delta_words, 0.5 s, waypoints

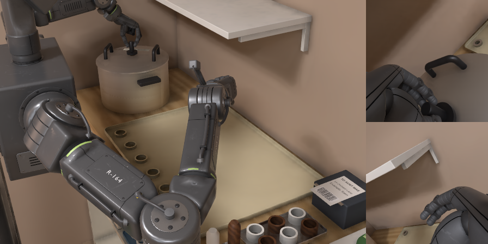R 48 491 1061, -41 34 84, 90 1 44, 35, tips 13 15 104, 20 63 105, 6 63 105, -8 34 55, -18 33 50. L -205 610 1694, 0 100 0, -93 0 -36, 12, tips 12 -25 104, 20 -49 105, 5 -51 105, -9 -36 47, -18 -35 42. Base. Camera 832, -2 49 87, 100 3 0

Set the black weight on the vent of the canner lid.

R near 1 tipaway 0 open 1t500500500i500501500m500501501r500500500l500501499 L right 11 up 24 near 34 tipaway 0 open 15t500507500i500490500m500491500r500501503l500500501 B500500500
